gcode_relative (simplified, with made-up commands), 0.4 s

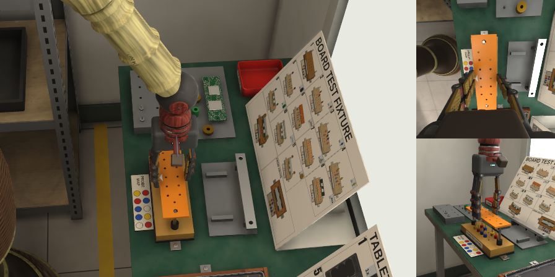R 475 -280 111, -1 0 -100, 86 -51 -1, 55. Camera -51 -949 1386, 41 44 -80, 79 -61 7

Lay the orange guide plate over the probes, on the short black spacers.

G91 G1 X-0.4 Y0.2 Z-25.9 A0.0 B0.0 C0.0 S44.7
